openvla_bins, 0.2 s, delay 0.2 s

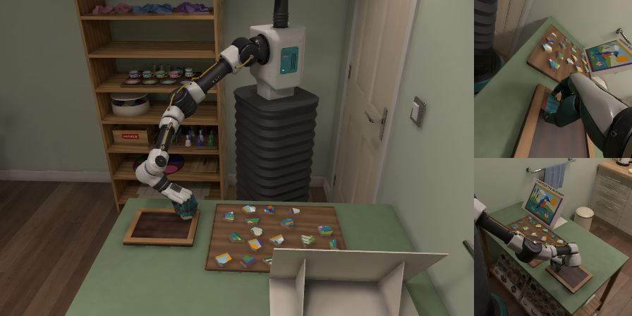R -194 209 1417, 13 88 47, 98 -3 -21, 26, tips 14 19 125, 15 75 125, 6 44 67, -10 41 59, -22 40 54. Base. Camera 898, -1 -88 -48

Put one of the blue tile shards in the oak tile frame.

128 128 128 128 128 128 81 128 124 128 128 131 128 128 128 128 128 128 128 128 128 128 128 128 128
